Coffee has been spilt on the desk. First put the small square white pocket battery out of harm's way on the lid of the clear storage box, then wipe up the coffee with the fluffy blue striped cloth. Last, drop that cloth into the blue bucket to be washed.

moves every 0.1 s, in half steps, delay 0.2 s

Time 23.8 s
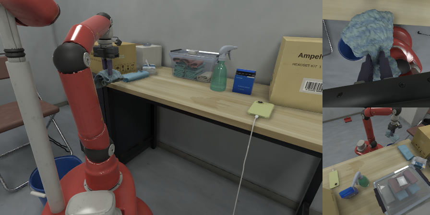C524 R435559483500600500594499466013e434526400

R401546506500484502500
R407556501500486502500e493500507
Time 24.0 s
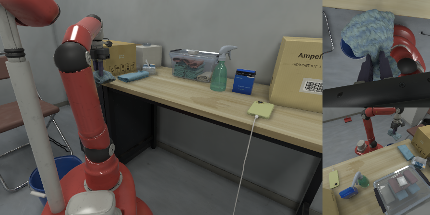C524 R424561484500600500595500470013e434526401

R414566498502486502500
R422576493502486500500
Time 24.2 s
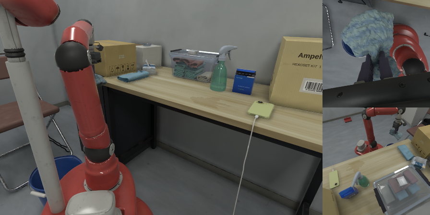C524 R413567485500600499597500476013e434525402

R431584488500486500500
R440590483500486502500
